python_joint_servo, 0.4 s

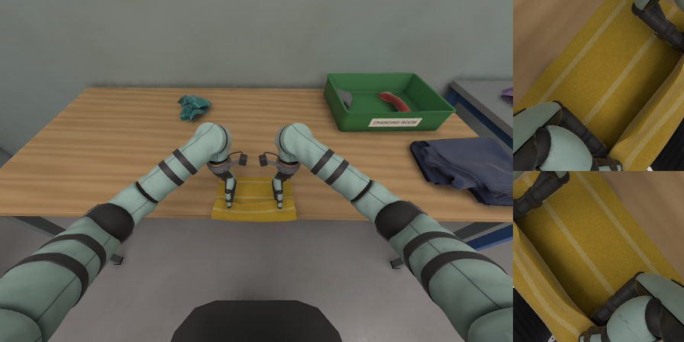R joints 56 23 -40 83 117 -140 103, 432 -66 29, -79 0 -62, 61 13 -78, 0, tips 12 30 106, 15 44 106, 4 43 106. L joints 55 24 -38 83 117 -141 101, 436 80 29, -78 0 -62, -61 14 78, 0, tips 16 -28 105, 14 -41 105, 4 -39 105. Torso joints 225. Base. Head 0 43. Camera 153 0 542, 62 0 -78, 0 -100 0
right.servo_j([0.980, 0.406, -0.697, 1.448, 2.043, -2.435, 1.791])
right.gripper.move(0.000)
right.move_thumb(0.012, 0.030, 0.106)
right.move_index(0.015, 0.044, 0.106)
right.move_middle(0.004, 0.043, 0.106)
left.servo_j([0.957, 0.425, -0.664, 1.455, 2.048, -2.458, 1.764])
left.gripper.move(0.000)
left.move_thumb(0.016, -0.028, 0.105)
left.move_index(0.014, -0.041, 0.105)
left.move_middle(0.004, -0.039, 0.105)
torso.move(0.225)
base.move(0.000, 0.000, 0.000)
head.move(-0.001, 0.752)

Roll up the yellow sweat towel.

right.servo_j([0.948, 0.418, -0.685, 1.529, 1.969, -2.415, 1.795])
right.move_thumb(0.014, 0.049, 0.100)
right.move_index(0.016, 0.032, 0.102)
right.move_middle(0.003, 0.039, 0.103)
left.servo_j([0.936, 0.437, -0.663, 1.539, 1.984, -2.441, 1.783])
left.move_thumb(0.014, -0.044, 0.100)
left.move_index(0.016, -0.033, 0.102)
left.move_middle(0.004, -0.036, 0.103)
